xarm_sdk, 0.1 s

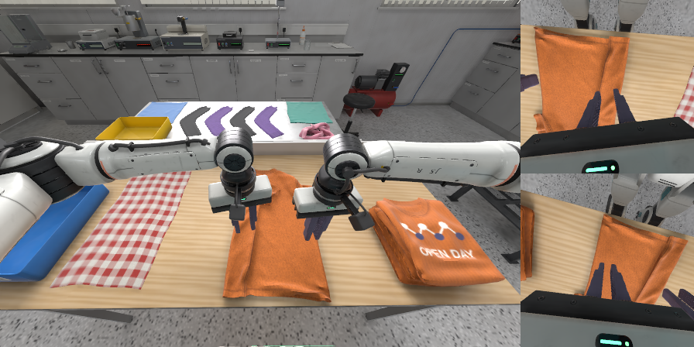R 358 -138 107, -5 0 -100, -10 99 1, 16. L 381 41 109, -2 -1 -100, -22 98 0, 30. Base. Head 0 46. Camera 151 0 552, 70 0 -72, 0 -100 0
right.set_servo_cartesian([358.1, -138.3, 107.3, 179.7, -2.7, -174.2])
right.set_gripper_position(103)
left.set_servo_cartesian([381.1, 41.5, 109.1, -180.0, -1.2, -167.4])
left.set_gripper_position(202)
base.move(0.0, 0.0, 0.0)
head.move(-0.1, 45.7)

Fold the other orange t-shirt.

right.set_servo_cartesian([403.0, -163.9, 106.7, 179.8, -1.4, -174.2])
left.set_servo_cartesian([350.3, 21.9, 104.2, -180.3, -2.7, -168.9])
